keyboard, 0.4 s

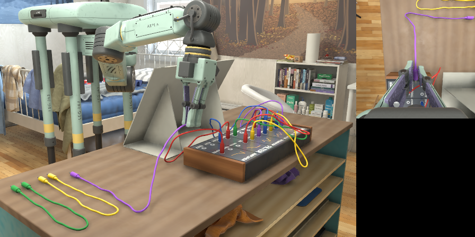R 29 211 836, -11 98 -13, -76 0 66, 11. Base. Camera 368, 0 24 97, 100 0 0

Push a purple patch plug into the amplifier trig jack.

> d18 f50 k1 x1
